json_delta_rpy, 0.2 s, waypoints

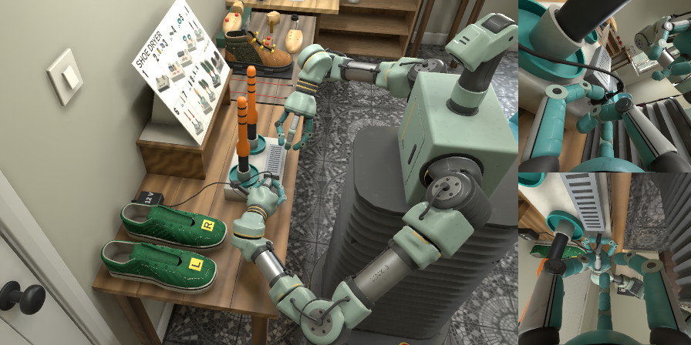R 408 -62 182, 19 56 -80, -84 52 17, 31, tips 0 -23 147, 20 12 146, -20 12 146. L 446 -2 88, -13 -97 -19, -6 -18 98, 19, tips 0 -28 100, 12 -3 133, -12 -3 132. Base. Camera 369 772 951, 10 -67 -73, -99 -15 1

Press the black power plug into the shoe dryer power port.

{"right": {"position": {"x": 8.3, "y": 11.4, "z": 0.0}, "rotation": {"roll": -5.5, "pitch": 6.4, "yaw": -9.3}, "grip": 0.16, "thumb": {"thumb_x": 0.0, "thumb_y": 4.7, "thumb_z": -0.7}, "index": {"index_x": -4.9, "index_y": -3.0, "index_z": -1.1}, "middle": {"middle_x": 5.0, "middle_y": -2.6, "middle_z": -1.1}}, "left": {"position": {"x": -0.2, "y": 0.2, "z": -1.3}, "rotation": {"roll": 0.0, "pitch": 0.4, "yaw": 0.0}, "grip": 0.04, "thumb": {"thumb_x": 0.0, "thumb_y": 0.0, "thumb_z": -0.1}, "index": {"index_x": -10.2, "index_y": 1.3, "index_z": -6.1}, "middle": {"middle_x": 10.0, "middle_y": 1.0, "middle_z": -5.5}}, "base": {"forward": 0.0, "left": 0.0, "turn_left": 0.1}}
